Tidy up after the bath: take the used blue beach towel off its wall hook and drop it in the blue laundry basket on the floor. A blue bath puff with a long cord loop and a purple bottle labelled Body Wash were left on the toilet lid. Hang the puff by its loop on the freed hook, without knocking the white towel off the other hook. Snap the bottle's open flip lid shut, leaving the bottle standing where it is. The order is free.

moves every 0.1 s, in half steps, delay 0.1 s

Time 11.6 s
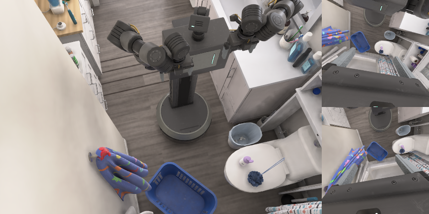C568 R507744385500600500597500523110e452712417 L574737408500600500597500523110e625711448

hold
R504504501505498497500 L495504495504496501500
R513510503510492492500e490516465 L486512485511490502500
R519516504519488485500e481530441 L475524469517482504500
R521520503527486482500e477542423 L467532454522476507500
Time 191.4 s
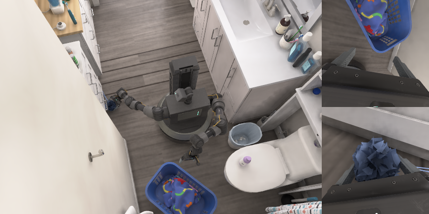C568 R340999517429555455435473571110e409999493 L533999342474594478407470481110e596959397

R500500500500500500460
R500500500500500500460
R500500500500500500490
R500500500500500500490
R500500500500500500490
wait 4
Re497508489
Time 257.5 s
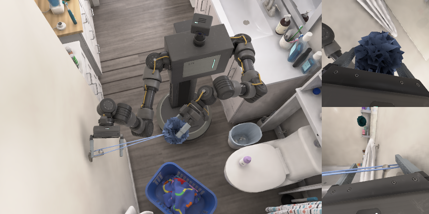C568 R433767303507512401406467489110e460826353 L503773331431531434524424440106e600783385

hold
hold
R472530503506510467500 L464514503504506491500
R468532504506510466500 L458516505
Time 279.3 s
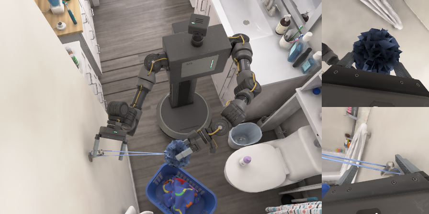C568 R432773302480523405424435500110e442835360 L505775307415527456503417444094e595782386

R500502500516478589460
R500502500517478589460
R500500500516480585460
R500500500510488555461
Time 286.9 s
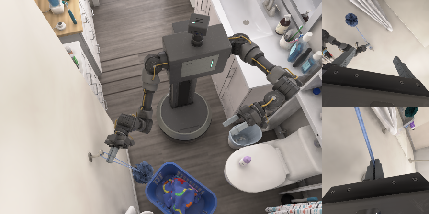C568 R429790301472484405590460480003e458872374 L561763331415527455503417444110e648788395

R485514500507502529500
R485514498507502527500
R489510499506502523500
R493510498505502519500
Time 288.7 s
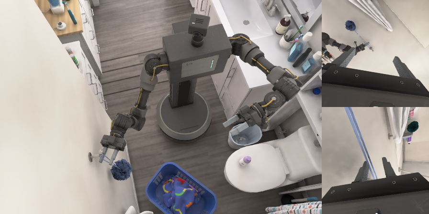C568 R424794301474483405596491475040e447874381 L561763330415527455503417444110e648788395

hold
R501502506
R504504516
R507504529
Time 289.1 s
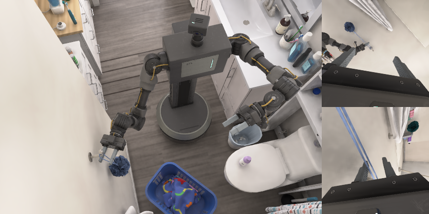C568 R424794302474483405596491475040e446874381 L561763331415527455503417444110e648788395

R511504545
R515508552
R517512551
R526516537502496501500
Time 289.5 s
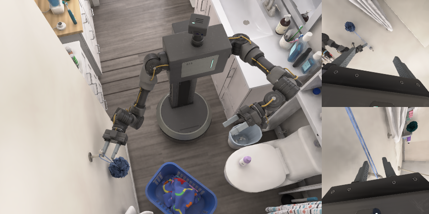C568 R426796310473483405596491475040e443876384 L561763331415527455503417444110e648788395

R536520520505494505500
R551528499510490508500
R567536481513486509500e478490504
R577542470513482509500e504498493
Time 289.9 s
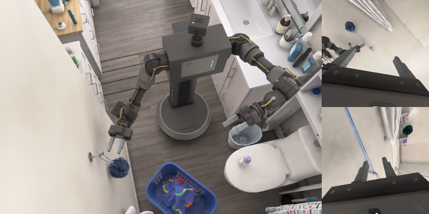C568 R433800314477485404597495478040e433875390 L561763331415527455503417444110e648788395

R584546464515482511500e517502487
R584548466516482513540e518500489
R585550470516482513540
R586554474516480513540
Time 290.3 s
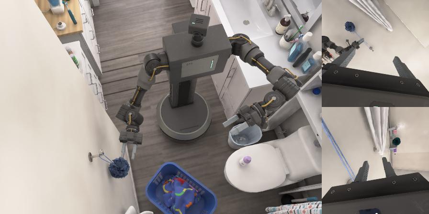C568 R452810307491495401599505491040e437876387 L561763330415527455503417444110e648788395

R587558476516480513540
R586560480516482513540
R586562482516482513537
R573554486515484511500
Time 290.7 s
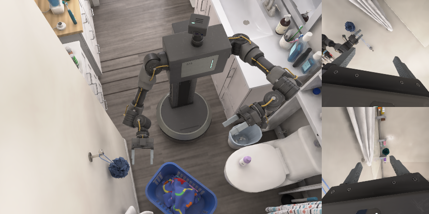C568 R467820303503505400599513503087e441877387 L561763331415527455503417444110e648788395

R555542490511488510500
R532524496506494507500
R514512498
hold
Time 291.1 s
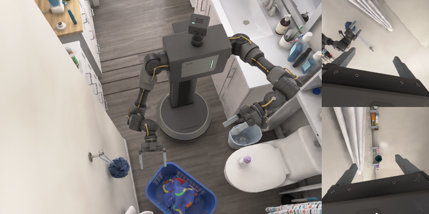C568 R479829300510513401597519512110e446879386 L561763331415527455503417444110e648788395

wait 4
R498500500
hold
hold
hold
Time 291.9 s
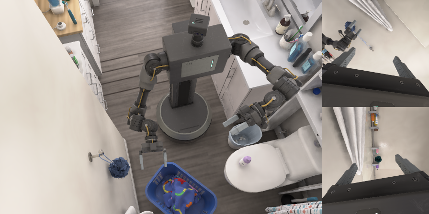C568 R479829300510513401597519513110e446879386 L561763331415527455503417444110e648788395

E506508
E521532
E543564
E562593
E571606
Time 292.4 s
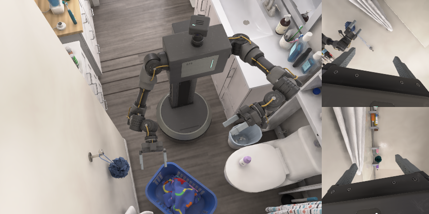C568 R479829300510513401597519513110e446879386 L561763331415527455503417444110e648788395

E566599
E548572
hold
hold
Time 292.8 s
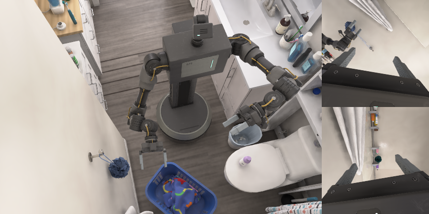C568 R479829300510513401597519513110e446879386 L561763331415527455503417444110e648788395

hold
hold
hold
hold
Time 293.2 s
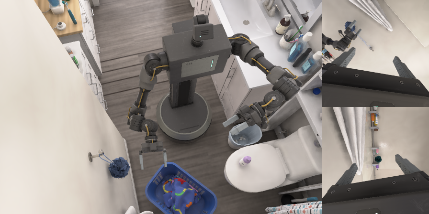C568 R479829300510513401597519513110e446879386 L561763331415527455503417444110e648788395

hold
hold
hold
hold
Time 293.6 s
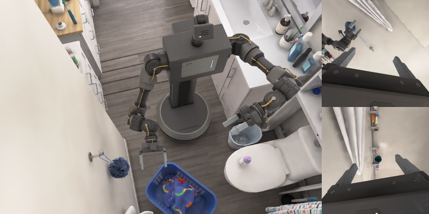C568 R479829300510513401597519513110e446879386 L561763331415527455503417444110e648788395

hold
hold
hold
hold
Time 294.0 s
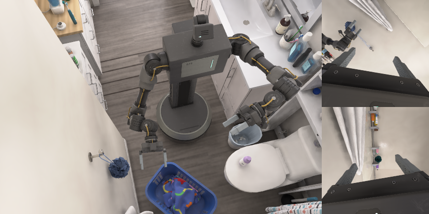C568 R479829300510513401597519513110e446879386 L561763331415527455503417444110e648788395

done
